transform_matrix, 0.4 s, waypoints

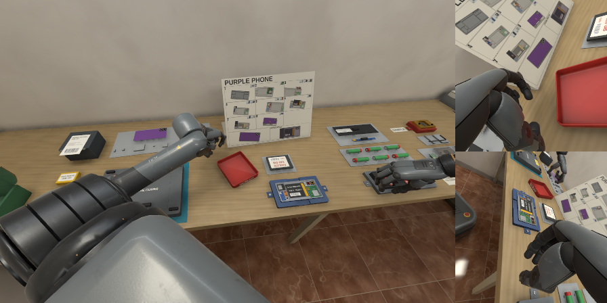R 650 -221 100, 0 -1 -100, -24 97 -1, 21, tips 17 28 124, 25 66 125, 6 66 125, -14 66 121. L 467 369 68, 0 -1 -100, -100 -9 0, 23, tips 17 -19 108, 26 -74 109, 6 -44 75, -13 -40 67. Base. Head 36 49. Camera 113 46 606, 53 38 -76, 59 -81 0
right matrix: -0.971 -0.237 0.002 0.650 -0.237 0.971 -0.005 -0.221 -0.001 -0.006 -1.000 0.100; gripper: 0.021; thumb: 0.017 0.028 0.124; index: 0.025 0.066 0.125; middle: 0.006 0.066 0.125; ring: -0.014 0.066 0.121
left matrix: 0.090 -0.996 0.001 0.467 -0.996 -0.090 -0.008 0.369 0.009 0.000 -1.000 0.068; gripper: 0.023; thumb: 0.017 -0.019 0.108; index: 0.026 -0.074 0.109; middle: 0.006 -0.044 0.075; ring: -0.013 -0.040 0.067
base: 0.000 0.000 0.000
head: 0.627 0.856

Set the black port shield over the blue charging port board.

right matrix: -0.971 -0.237 0.002 0.651 -0.237 0.971 -0.006 -0.221 -0.001 -0.006 -1.000 0.100; thumb: 0.017 0.029 0.124; ring: -0.015 0.066 0.121
left matrix: -0.235 -0.972 0.000 0.473 -0.972 0.235 0.000 0.510 0.000 0.000 -1.000 0.063; thumb: 0.017 -0.020 0.108; index: 0.026 -0.074 0.110; middle: 0.006 -0.044 0.074; ring: -0.013 -0.040 0.066
head: 0.625 0.856
